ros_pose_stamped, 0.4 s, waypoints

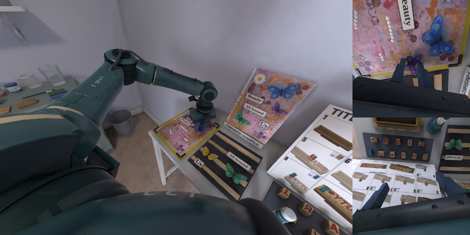R 397 -286 268, 0 0 -100, 0 100 0, 110. L 492 150 44, 0 0 -100, 77 -63 0, 27. Base. Camera 100 44 482, 62 39 -68, 53 -85 0
right_pose: {position: {x: 0.3974, y: -0.2855, z: 0.2679}, orientation: {x: 0.000, y: 1.000, z: 0.000, w: 0.000}}
right_gripper: {position: 0.1100}
left_pose: {position: {x: 0.4919, y: 0.1497, z: 0.0442}, orientation: {x: -0.904, y: -0.428, z: 0.001, w: 0.001}}
left_gripper: {position: 0.0273}
base: {forward: 0.0000, left: 0.0000, turn_left: 0.000}

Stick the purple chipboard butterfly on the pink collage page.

right_pose: {position: {x: 0.3975, y: -0.2858, z: 0.2688}, orientation: {x: 0.000, y: 1.000, z: 0.000, w: 0.000}}
left_pose: {position: {x: 0.4946, y: 0.1590, z: 0.0188}, orientation: {x: -0.914, y: -0.406, z: -0.003, w: 0.002}}
left_gripper: {position: 0.0215}
base: {forward: -0.0001, left: 0.0000, turn_left: 0.000}
